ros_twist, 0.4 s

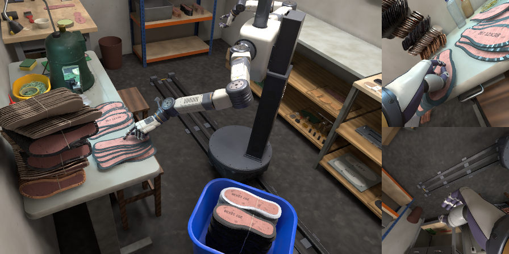R 460 -565 884, 92 -23 -31, -30 8 -95, 21, tips 15 29 125, 21 65 125, 4 65 125, -12 65 122, -28 67 109. L 346 728 751, 18 26 -95, -55 -78 -31, 0, tips 33 -78 94, 29 -112 121, 6 -40 64, -10 -38 59, -22 -38 55. Base. Camera -268 1544 1706, 30 -70 -65, -89 -44 6

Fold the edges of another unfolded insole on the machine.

right_twist: {linear: {x: 0.000, y: 0.000, z: 0.000}, angular: {x: 0.00, y: 0.00, z: 0.00}}
right_gripper: {position: 0.021}
right_thumb: {thumb_x: 0.000, thumb_y: 0.000, thumb_z: 0.000}
right_index: {index_x: 0.000, index_y: 0.000, index_z: 0.000}
right_middle: {middle_x: 0.000, middle_y: 0.000, middle_z: 0.000}
right_ring: {ring_x: 0.000, ring_y: 0.000, ring_z: 0.000}
right_little: {little_x: 0.000, little_y: 0.000, little_z: 0.000}
left_twist: {linear: {x: 0.000, y: 0.000, z: 0.005}, angular: {x: 0.00, y: 0.00, z: 0.00}}
left_gripper: {position: 0.000}
left_thumb: {thumb_x: 0.000, thumb_y: 0.000, thumb_z: 0.000}
left_index: {index_x: 0.000, index_y: 0.000, index_z: 0.000}
left_middle: {middle_x: 0.000, middle_y: 0.000, middle_z: 0.000}
left_ring: {ring_x: 0.000, ring_y: 0.000, ring_z: 0.000}
left_little: {little_x: 0.000, little_y: 0.000, little_z: 0.000}
cmd_vel: {linear: {x: 0.000, y: 0.000}, angular: {z: 0.000}}
